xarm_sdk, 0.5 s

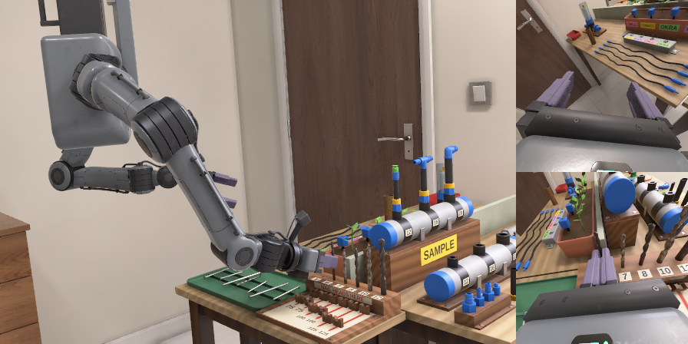R 519 -351 872, 82 46 -34, 48 -87 0, 5. L 375 181 957, 94 -1 -35, -19 -85 -50, 94. Base. Camera 143 -1583 1294, 18 97 -15, 98 -19 -7
right.set_servo_cartesian([519.4, -351.1, 872.1, -179.6, -70.0, 28.6])
right.set_gripper_position(41)
left.set_servo_cartesian([375.1, 180.8, 957.0, -125.0, -52.8, -61.5])
left.set_gripper_position(850)
base.move(0.0, 0.0, 0.0)

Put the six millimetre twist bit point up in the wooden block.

right.set_servo_cartesian([519.0, -351.2, 859.7, -179.6, -70.0, 28.6])
right.set_gripper_position(5)
left.set_servo_cartesian([375.2, 180.9, 957.1, -125.0, -52.8, -61.5])
